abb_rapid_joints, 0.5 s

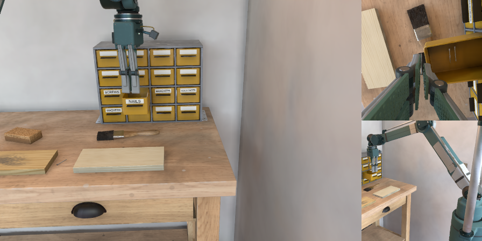R joints 5 46 109 0 95 -83, 1043 -95 186, -8 1 -100, 97 -22 -9, 4. Torso joints 186. Camera -25 -220 480, 93 -3 -37, -4 -100 -1
MoveAbsJ [5.4,45.9,109.0,0.2,94.9,-82.7], vmax, fine, tool0;
g_MoveTo 4.5;
Set_torso [186.0];

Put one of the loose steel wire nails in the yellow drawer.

MoveAbsJ [5.3,50.4,105.5,-0.7,93.7,-95.5], vmax, fine, tool0;
g_MoveTo 0.0;
